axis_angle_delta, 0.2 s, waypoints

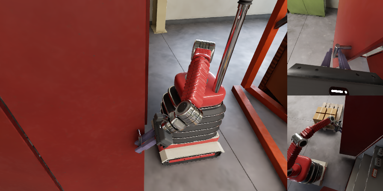R 570 622 990, 69 -7 -72, -10 -99 0, 26. Camera 630 1076 1685, -13 -74 -66, -98 18 0

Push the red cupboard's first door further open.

position: -1.2 0.1 0.0; rotation: -0.78 0.28 0.56 0.1
